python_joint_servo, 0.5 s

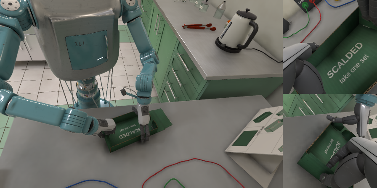R joints 70 34 -76 83 92 -56 -43, 511 -94 39, 1 0 -100, 14 99 0, 1, tips 16 34 123, 16 57 124, 7 44 67. L joints 46 14 -45 90 26 -83 33, 529 62 22, -18 -3 -98, -96 24 17, 96, tips 15 36 106, 22 -130 107, 4 -130 109. Torso joints 307. Base. Camera 824 -227 695, -50 46 -74, 55 82 14
right.servo_j([1.214, 0.589, -1.326, 1.447, 1.607, -0.975, -0.758])
right.gripper.move(0.001)
right.move_thumb(0.016, 0.034, 0.123)
right.move_index(0.016, 0.057, 0.124)
right.move_middle(0.007, 0.044, 0.067)
left.servo_j([0.809, 0.240, -0.794, 1.567, 0.453, -1.447, 0.582])
left.gripper.move(0.096)
left.move_thumb(0.015, 0.036, 0.106)
left.move_index(0.022, -0.130, 0.107)
left.move_middle(0.004, -0.130, 0.109)
torso.move(0.307)
base.move(0.000, 0.000, 0.000)

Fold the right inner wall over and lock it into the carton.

right.servo_j([1.206, 0.586, -1.325, 1.432, 1.616, -0.976, -0.782])
right.gripper.move(0.000)
right.move_thumb(0.016, 0.042, 0.121)
right.move_index(0.017, 0.049, 0.121)
right.move_middle(0.007, 0.045, 0.063)
left.servo_j([0.803, 0.243, -0.798, 1.562, 0.449, -1.432, 0.575])
left.move_thumb(0.014, 0.034, 0.108)
left.move_index(0.023, -0.128, 0.109)
left.move_middle(0.004, -0.130, 0.108)
